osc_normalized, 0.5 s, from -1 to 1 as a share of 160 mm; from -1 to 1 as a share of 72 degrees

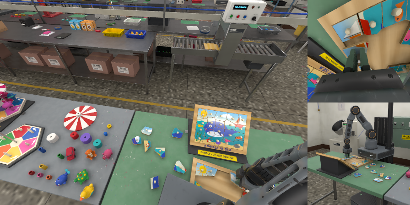R 299 -145 61, 0 0 -100, -99 13 0, 11. Base. Camera 13 197 776, 63 26 -74, 38 -92 0

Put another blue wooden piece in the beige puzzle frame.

[-0.005, -0.018, -0.095, 0.000, 0.000, 0.005, 1.00, 0.000, 0.000, 0.000]
